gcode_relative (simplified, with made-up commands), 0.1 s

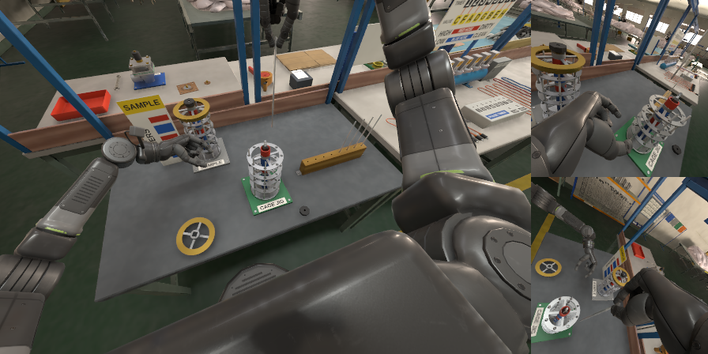R 495 -215 537, 2 4 -100, 49 87 4, 0, tips 15 38 124, 17 54 126, 7 44 67, -10 41 60, -22 40 55. L 499 15 242, -41 -71 -58, -87 50 0, 29, tips 15 -16 125, 15 -76 125, 6 -44 74, -10 -40 66, -21 -39 60. Base. Head -21 54. Camera 66 -27 684, 53 -21 -82, -36 -93 0

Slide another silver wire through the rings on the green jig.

T1 G91 G1 X1.3 Y13.4 Z-4.7 A0.2 B-0.1 C0.7 S0.0
